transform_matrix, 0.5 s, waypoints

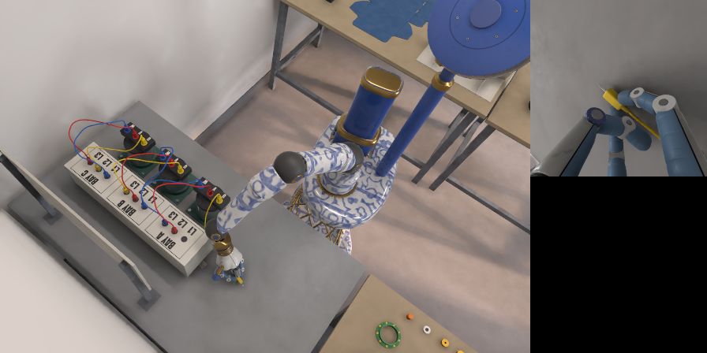R 557 -189 19, 22 44 -87, -40 -77 -49, 19, tips 0 28 100, 11 1 142, -13 2 145. Base. Camera 919 -49 1488, -47 -13 -87, -41 91 8
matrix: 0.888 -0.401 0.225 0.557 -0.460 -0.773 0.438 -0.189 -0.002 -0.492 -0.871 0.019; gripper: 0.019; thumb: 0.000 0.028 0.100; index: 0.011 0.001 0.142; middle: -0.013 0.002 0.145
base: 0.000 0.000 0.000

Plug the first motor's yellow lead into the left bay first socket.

matrix: 0.919 -0.389 0.070 0.511 -0.395 -0.906 0.154 -0.242 0.003 -0.169 -0.986 0.196; gripper: 0.004; thumb: 0.000 0.027 0.100; index: -0.003 0.000 0.134; middle: 0.000 0.002 0.139
